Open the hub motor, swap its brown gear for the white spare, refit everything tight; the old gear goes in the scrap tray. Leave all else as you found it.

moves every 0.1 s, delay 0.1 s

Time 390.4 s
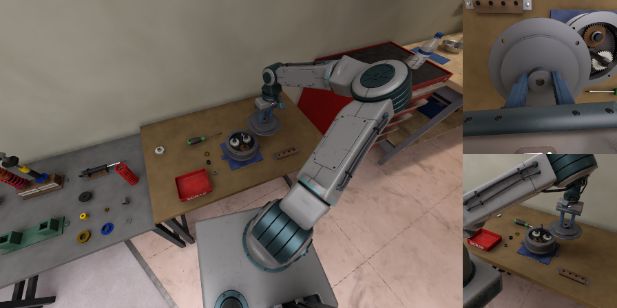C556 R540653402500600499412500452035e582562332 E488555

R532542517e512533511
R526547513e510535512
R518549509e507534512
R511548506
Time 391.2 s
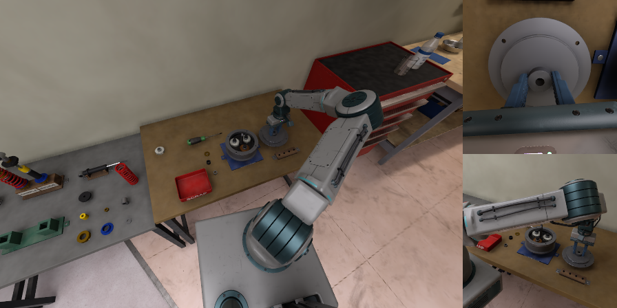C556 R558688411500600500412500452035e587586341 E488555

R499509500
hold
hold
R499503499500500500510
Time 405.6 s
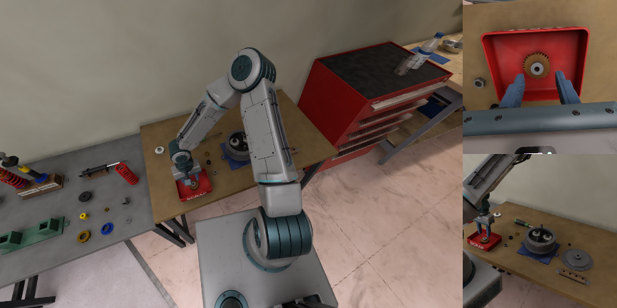C556 R453685339500600500408500460046e512563351 E488555

R461496538e487523509
R459498539e482525508
R459500539e479527507
R459501540e476528505
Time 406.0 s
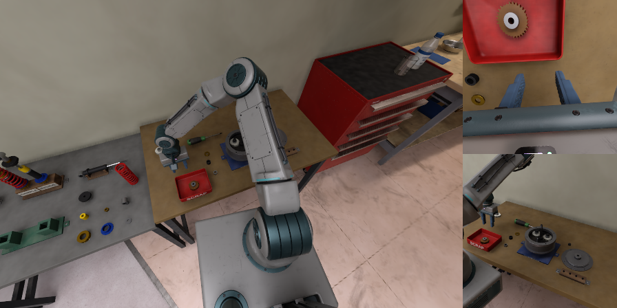C556 R437682354500600499408500460046e508572354 E488555

R460503540e473530503
R460505539501500500500e470531500
R460507539e467536498
R461509538
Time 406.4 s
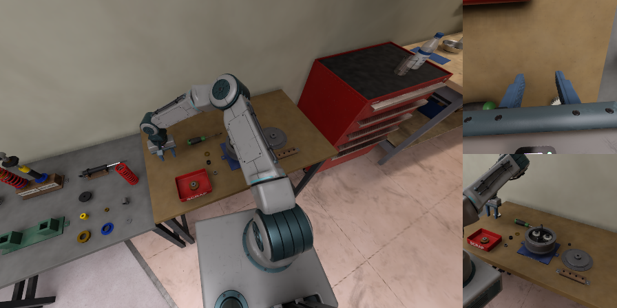C556 R420683370500600499408500460046e496584356 E488555

R465510535
R472512527
R480515519
R488516512
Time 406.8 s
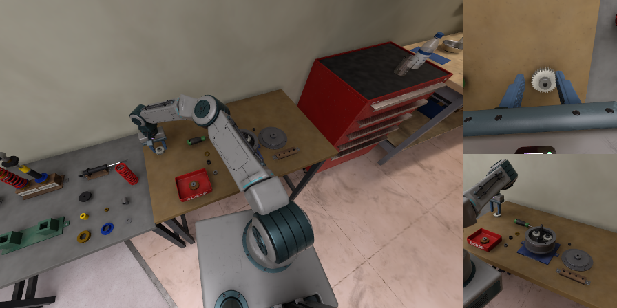C556 R406687384500600499408500460046e482600352 E488555

R495514506
R500509502
R501504500
hold
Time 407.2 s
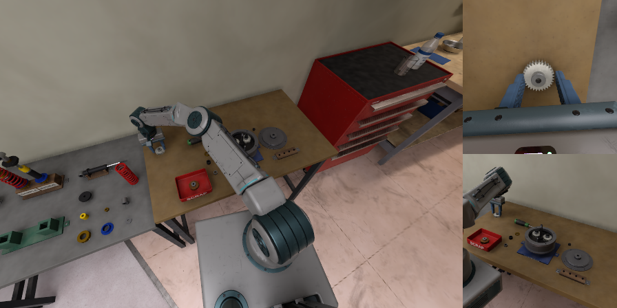C556 R402693387500600499408500460046e477607350 E488555

hold
R500500500500500500460
R500500500500500500460
R500500500500500500460
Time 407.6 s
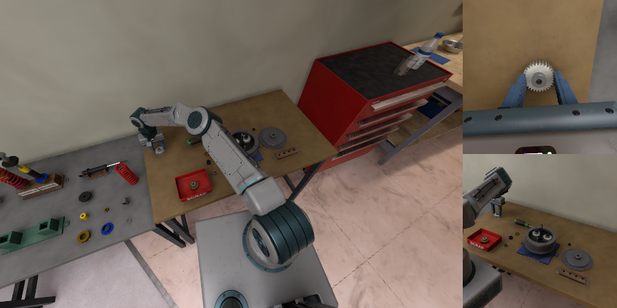C556 R402693387500600500408500460025e477607350 E488555

hold
R500498500
R501491500
R504482499
R515473498
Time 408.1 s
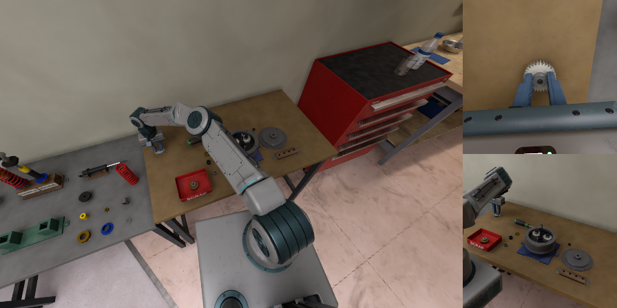C556 R403692387500600500408500460021e478606350 E488555

R529468497e535464514
R542468496e547460516
R549472494e551460513
R552477493e551463509
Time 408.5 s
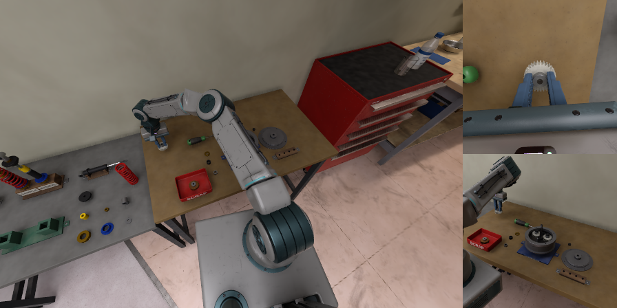C556 R413680386500600500408500460021e490592355 E488555

R554481493
R555484493
R556485493
R556486493e549474495
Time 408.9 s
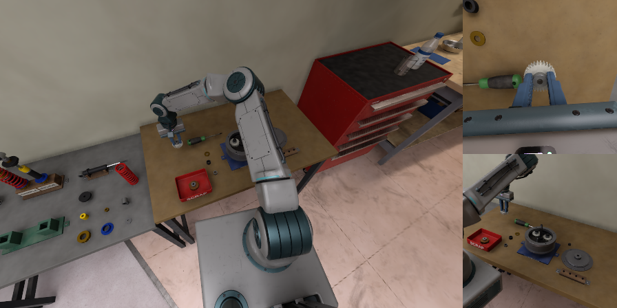C556 R435672383500600500408500460021e511577357 E488555

R556487493e550477493
R556489493
R555490493
R556491493e545480484
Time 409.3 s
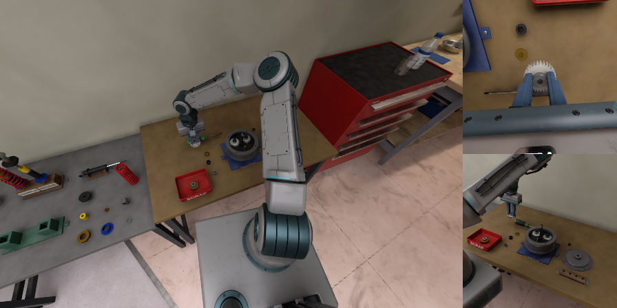C556 R458667380500600500408500460021e531566354 E488555

R556492493500500501500e546482482
R557493494e545484480
R556494493e541485478
R553497494e537488478
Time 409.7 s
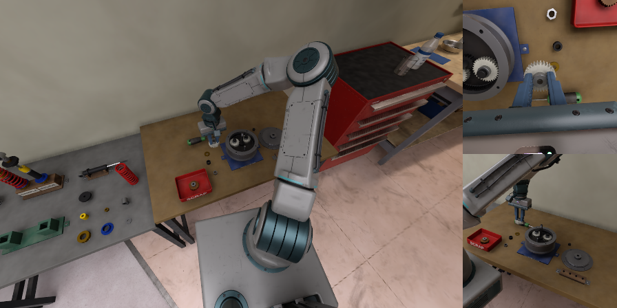C556 R482664377499600500408500460021e549558347 E488555

R549499494e533491479
R541501495e527495483
R532504496
R519507498
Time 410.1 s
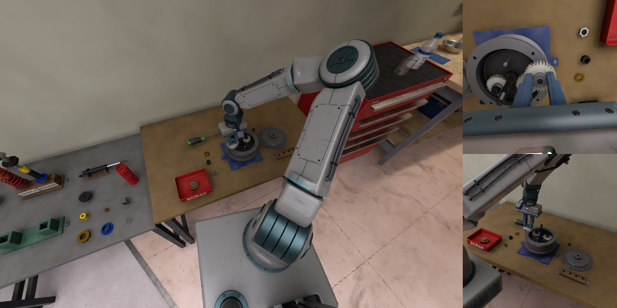C556 R502663375500600500408500460021e564554338 E488555

R509508499
R503506499
hold
R500500500
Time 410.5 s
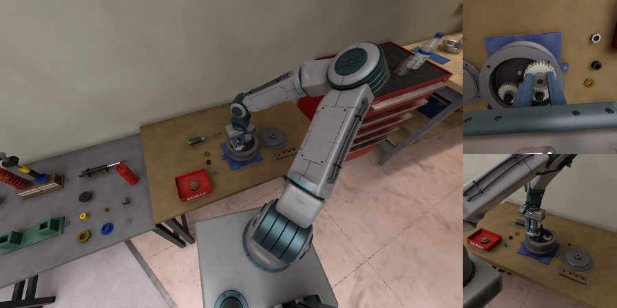C556 R508666374500600500408500460021e567554337 E488555

hold
R501500501
R506500503500502500500
R512501505500503500500
R517501507500504500500
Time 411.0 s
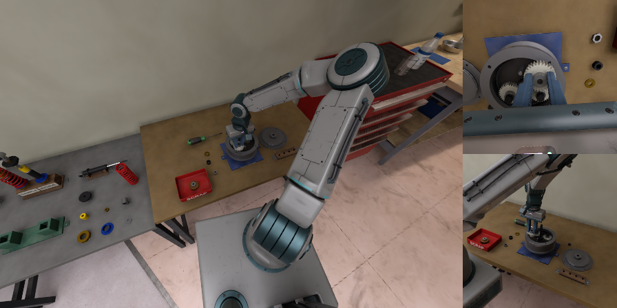C556 R509666375500600500408500461021e567554337 E488555

R518502507500504500500
R514504506500504500500
R509506503e506505501
R504506502e503506502
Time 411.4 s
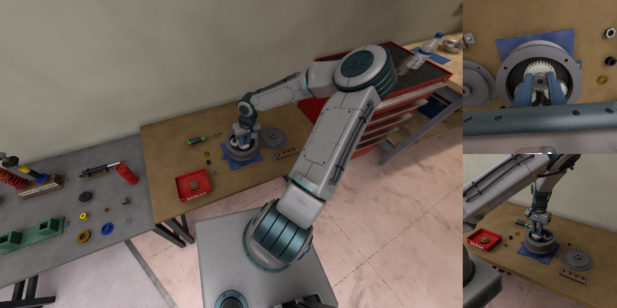C556 R515667378500600500406500466021e570555335 E488555

R501505502e501505503
R499504501e499503503
R499504500e499501502
R500503499e499501501
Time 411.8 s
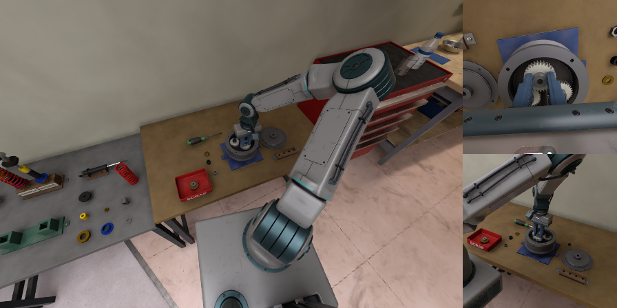C556 R516669378500600500406500466021e571557336 E488555

Re500502501
hold
hold
R500503499500496500500
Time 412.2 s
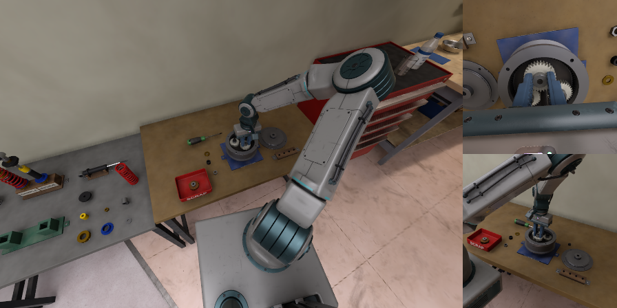C556 R516669378500600500406500466021e571557337 E488555

R500502500500492500500
R500501500500491500500
R500499500500492500500
R500499500500498500500
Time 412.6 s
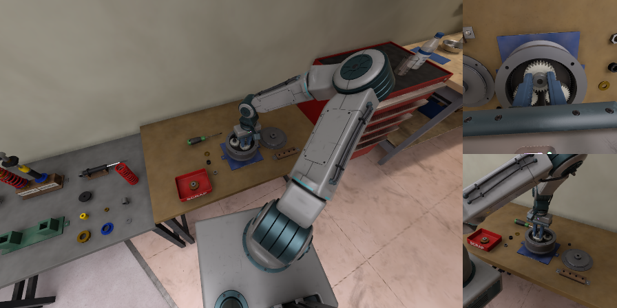C556 R516670378500600500410500457021e572557337 E488555

R501500499500505500500
R501500500500509500500
R501500500500510499500
R500500501500510499500e498499501
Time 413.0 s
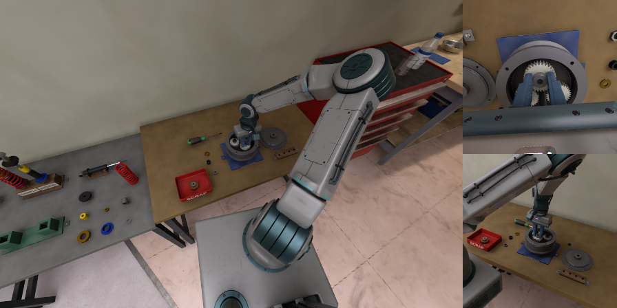C556 R516670378499600500407499463021e571557336 E488555

R500500501500508499500
R500500500500502500500
R500500500500496500500
R500501500500495500500
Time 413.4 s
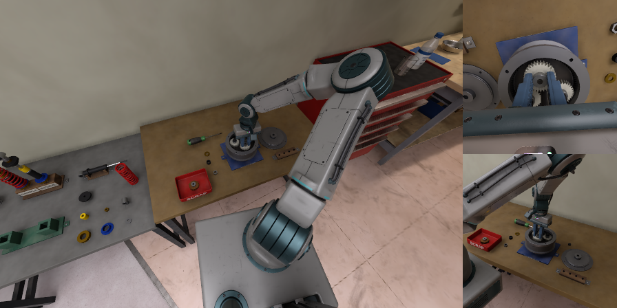C556 R516670378500600500405500470021e571557337 E488555

hold
hold
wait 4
R501504500
R501507500
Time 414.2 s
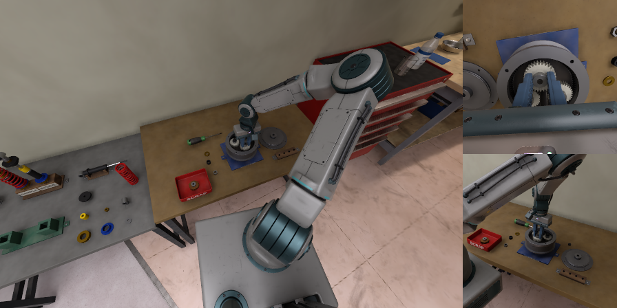C556 R516670378500600500406500467021e571557337 E488555

R500509500
R500509500
R500508500
R501507500
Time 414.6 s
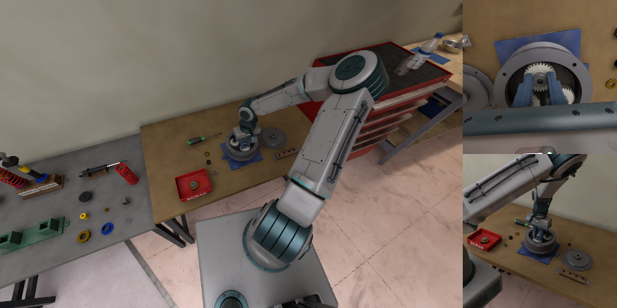C556 R516674378500600500406500467021e570559339 E488555

R501506500
R501505500
hold
hold
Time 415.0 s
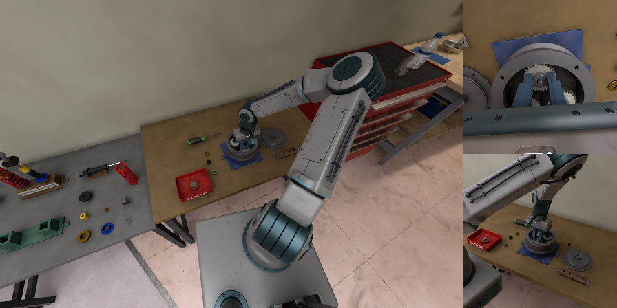C556 R516676378500600500406500467021e570560340 E488555

hold
R500500500500500500513
hold
hold
hold
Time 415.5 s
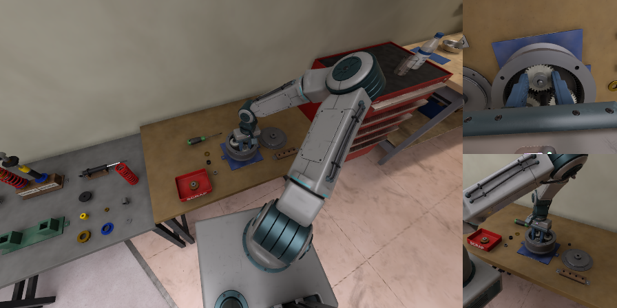C556 R516676378500600500406500467034e570560340 E488555

R500496500
R500487500
R500473501e504487487
R501459502500499500500e506481481
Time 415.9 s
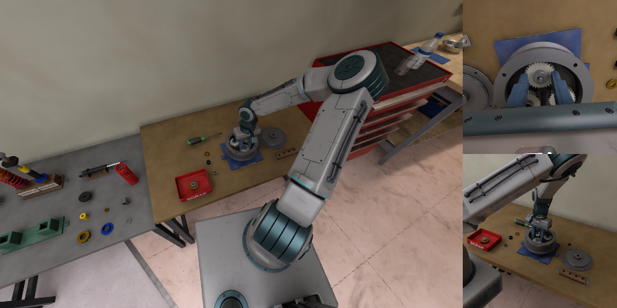C556 R516673378500600500406500467034e570559339 E488555

R504454509e506482480
R507457520500499500500e505488486
R510471533500499500500e504502498
R514489545500499500500e503516512
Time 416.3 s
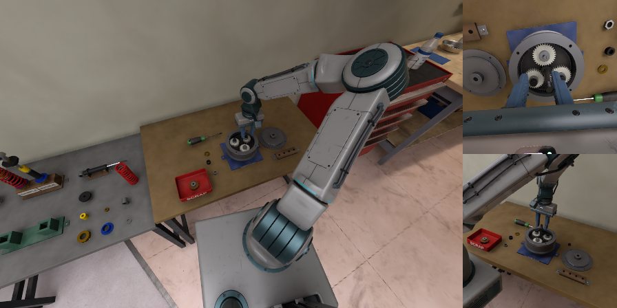C556 R518655384500600500406500465034e572552332 E488555

R517508551500498500500e502528523
R517520551e500534527
R516529548
R515536544501499500500
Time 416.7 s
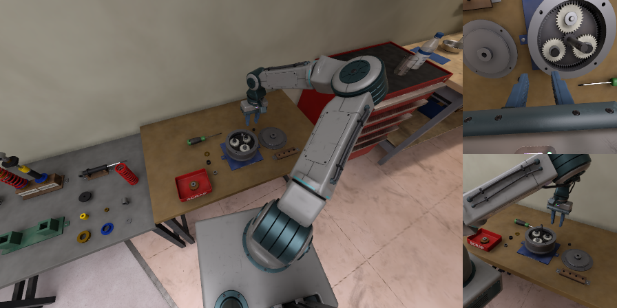C556 R524658404500600499407500464034e573562339 E488555

R514541541501498500500
R513545537501498499500e492544525
R510547532501498499500e492545522
R508548525
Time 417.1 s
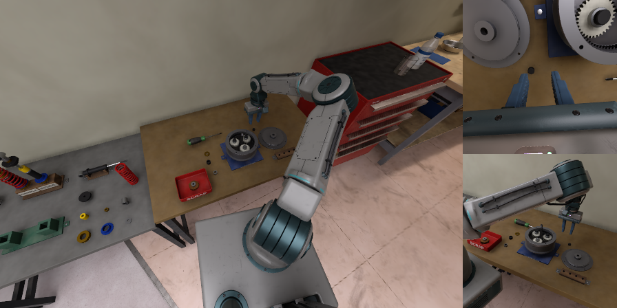C556 R530675420500600499408500462034e571579350 E488555

R506544517
R503537509501499500500
R501528504
R500519501
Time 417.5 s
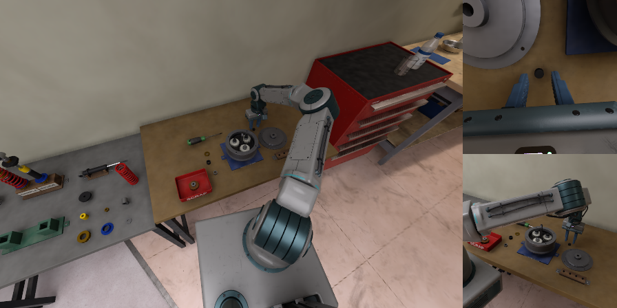C556 R532692427500600500408500460034e567594356 E488555

R500511500
R500505500
hold
R500500500
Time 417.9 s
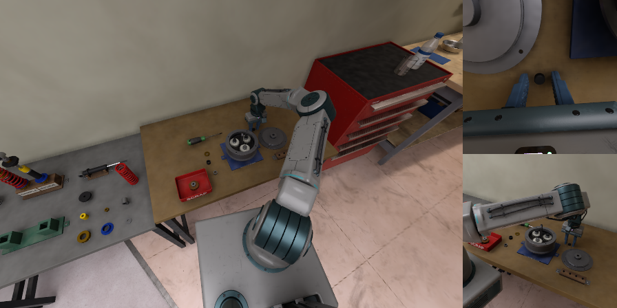C556 R532696427500600500408500460034e566597357 E488555

hold
R500499500500500500466
R500500500
R500500500
hold
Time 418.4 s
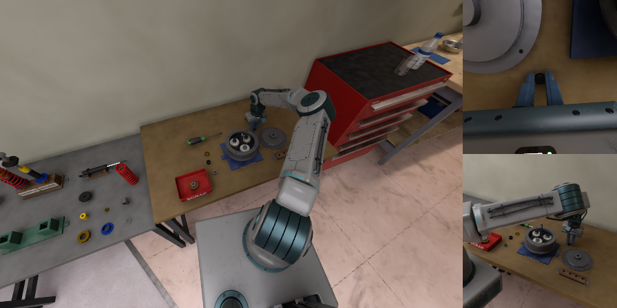C556 R532696427500600500408500460015e566597357 E488555

R500495500
R500487499e503494498
R498475495e505484495
R496463490e507473491
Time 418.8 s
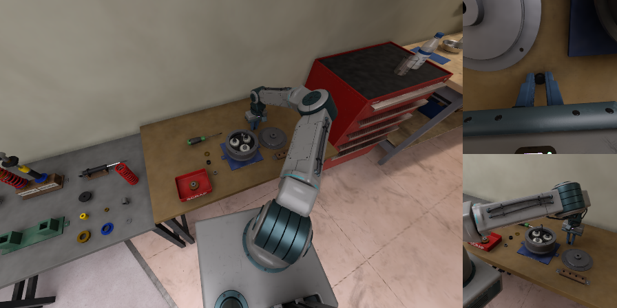C556 R532692426500600500408500460015e567595356 E488555

R493454483e507464488
R491451476e508458483
R489453470499500500500e508458480
R487455466e507459478
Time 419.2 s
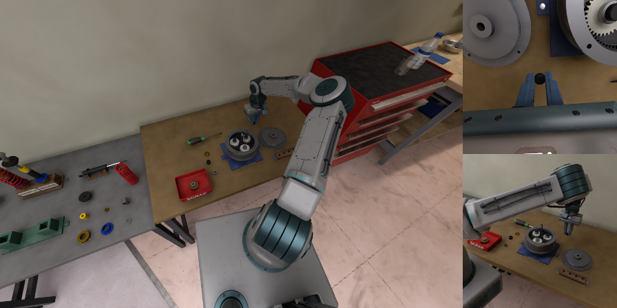C556 R529674419500600501408500460015e570581351 E488555

R486459463e506461477
R485462460e504462475
R484467457e502463474
R482472454e500465474
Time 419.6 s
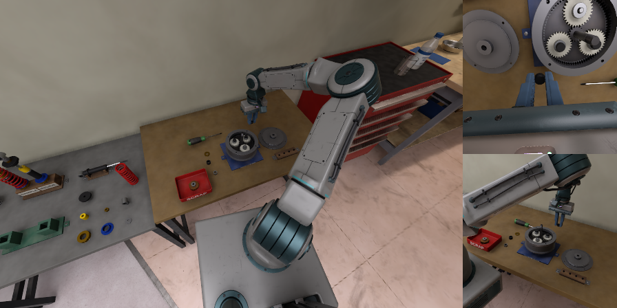C556 R523657403501600501408501460015e572564341 E488555

R482482455e499471477
R484496458e498480483
R488513468e498492494
R492528480e498504506
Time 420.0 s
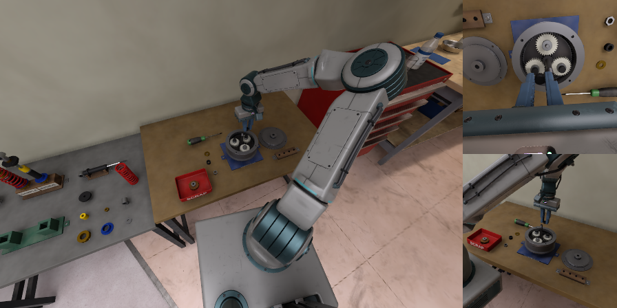C556 R516652385501600500408501460015e572552332 E488555

R495535490e498513513
R498534496
R500526499
R500518500
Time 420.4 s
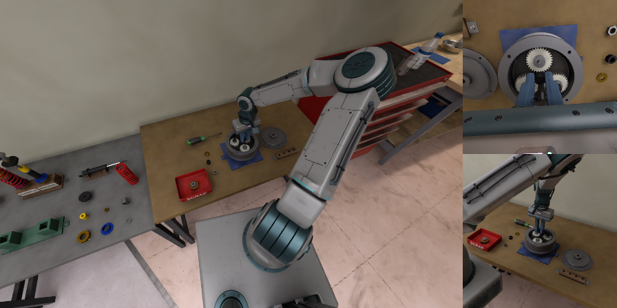C556 R515666381500600500408500460015e571556336 E488555

R500510500
R500504500
hold
hold
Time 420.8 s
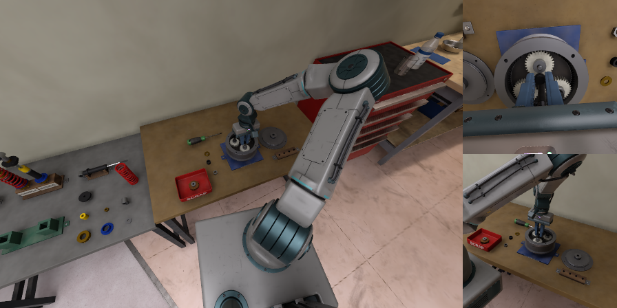C556 R515669381500600500408500460015e570558338 E488555

R502500496
R503501492
R503504492
R502505495
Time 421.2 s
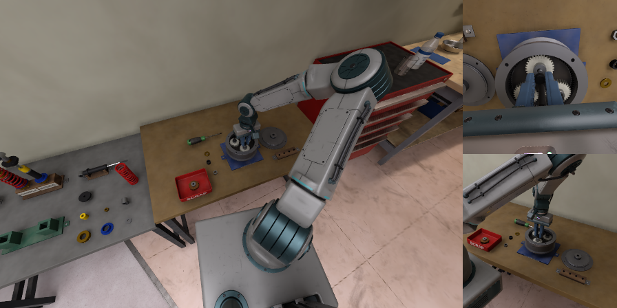C556 R516670379500600500408500460015e571557337 E488555

R501506499
R500505501
R499504501
R500504500
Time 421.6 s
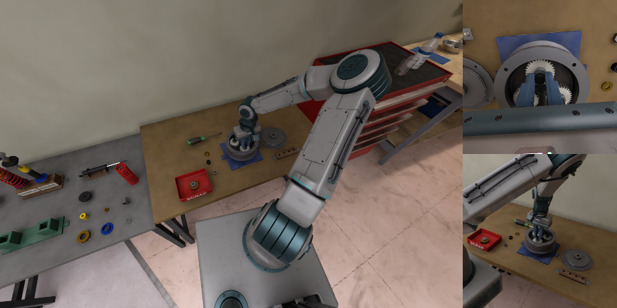C556 R516672378500600500408500460015e571558338 E488555

hold
hold
hold
R500504500e503505502
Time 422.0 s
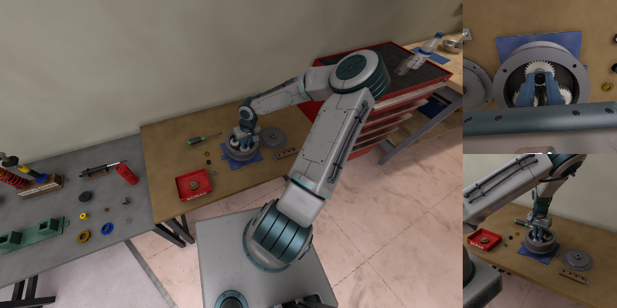C556 R516673378500600500408500460015e570558338 E488555

R500508500e503507504
R500510500e501507505
R501513500e500506505
hold
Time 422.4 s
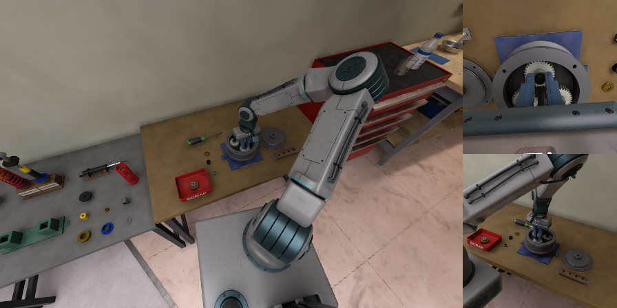C556 R516673379500600501408501460015e571560339 E488555

hold
hold
R501504500
R501499500
R501498500
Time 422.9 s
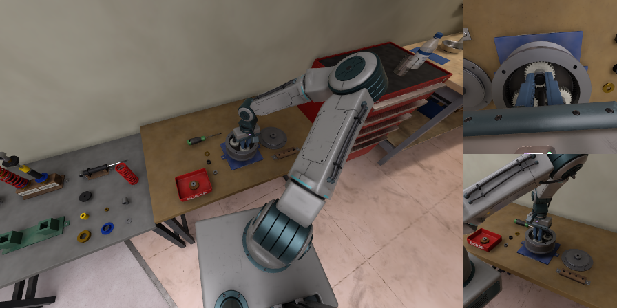C556 R516674379500600500408500460015e571560339 E488555

hold
hold
R501498500500500500540
R501498500500500500540
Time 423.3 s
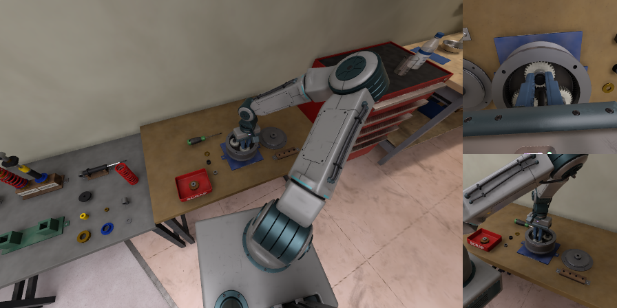C556 R516674378500600500408500460015e571559339 E488555

R500498500500500500533
hold
R499495500
R500488500
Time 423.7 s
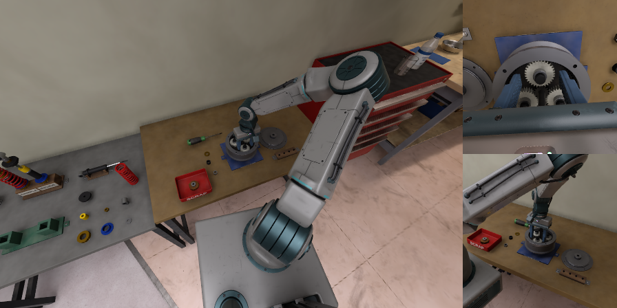C556 R516673378500600500408500460056e571559338 E488555

R503476502
R506464505500499500500e508485482
R515459512
R525464520500498500500
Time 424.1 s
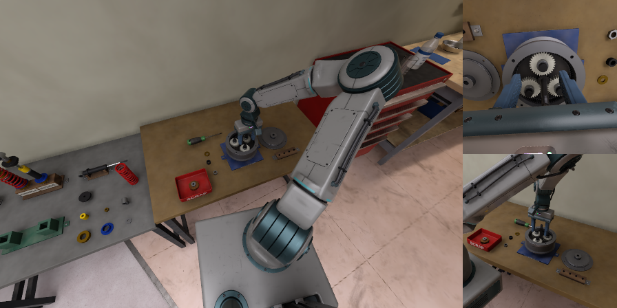C556 R518662380500600500409500459056e572554334 E488555

R535477527
R540493531500498500500e519514498
R542507533500498500500
R542517533500498500500
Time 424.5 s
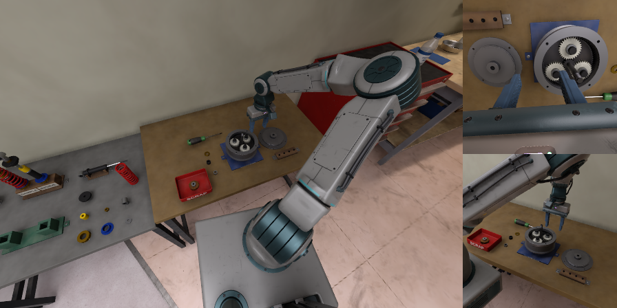C556 R532654391500600500410500457056e579554329 E488555

R539525531
R536531528500498500500e512533514
R533536526e512536514
R530541523501498499500e509536515
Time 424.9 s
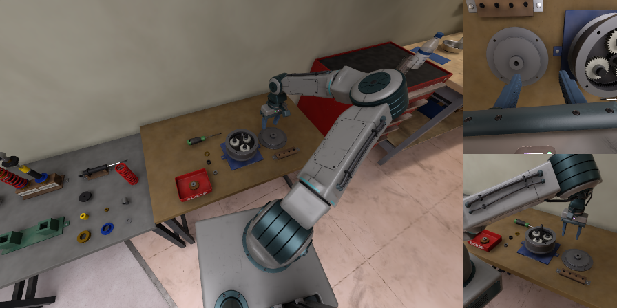C556 R548664404499600499411499454056e585566333 E488555

R524543519e505533514
R518544514e503532513
R511540508500499500500e501528511
R505533504e500522508
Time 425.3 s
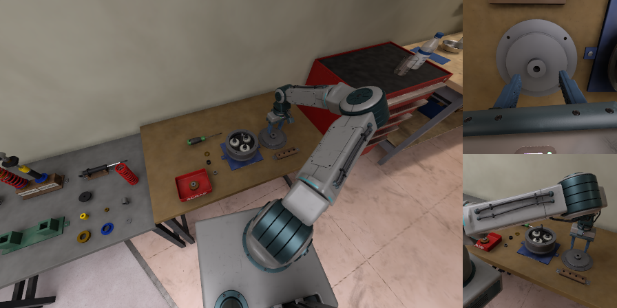C556 R557682411500600500412500453056e587581339 E488555

R501525502e500516505
R500517500
R500509500
R500504500
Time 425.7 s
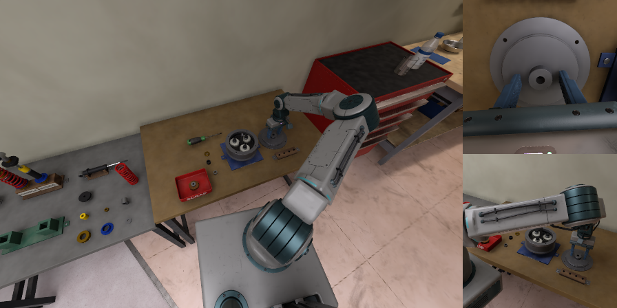C556 R558692412500600499412500452056e587588342 E488555

hold
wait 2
R500499500500499500460
R500500500500499500460
R500500500500500500460
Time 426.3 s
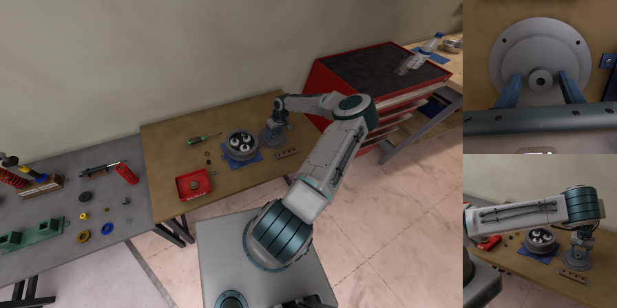C556 R558692412500600500412500452056e587589342 E488555

R500500500500500500465
hold
hold
R500495500
R500487500
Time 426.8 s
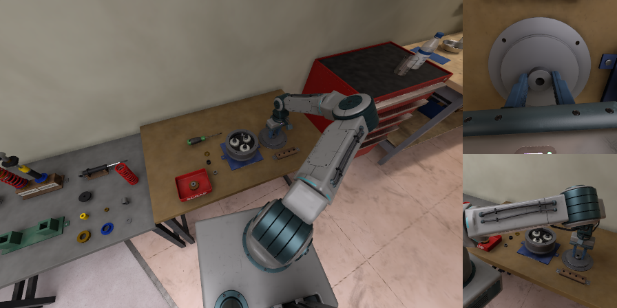C556 R558692412500600500412500452035e587589342 E488555

R498474500
R496460498500499500500e501476490
R492451495500498500500e500470488
R485448492500497500500e497467487
